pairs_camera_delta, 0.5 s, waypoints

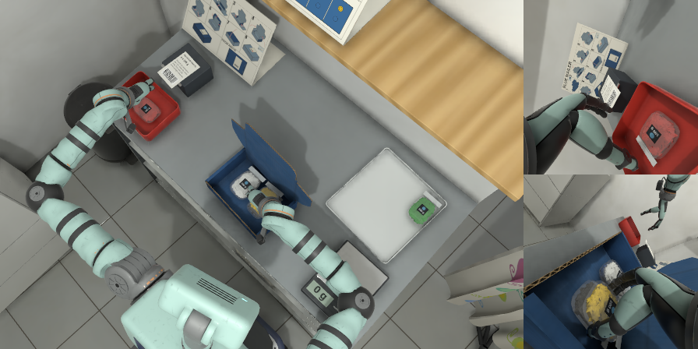R -2 83 1524, 18 17 97, -68 -70 24, 60, tips 13 2 105, 18 74 105, 3 75 105. L -364 -235 1557, -22 3 97, -69 70 -18, 76, tips 13 5 104, 18 -83 105, 3 -84 105. Base. Camera 1511, -3 -32 -95

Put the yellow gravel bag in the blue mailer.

R: position x=-1 y=+1 z=+0 grip=+7 thumb thumb_x=+0 thumb_y=-4 thumb_z=+0 index index_x=+0 index_y=+4 index_z=+0 middle middle_x=+0 middle_y=+4 middle_z=+0 | L: position x=+0 y=+0 z=+0 grip=+1 thumb thumb_x=+0 thumb_y=+0 thumb_z=+0 index index_x=+0 index_y=+0 index_z=+0 middle middle_x=+0 middle_y=+0 middle_z=+0 | base forward=+0 left=+0 turn_left=+0.0
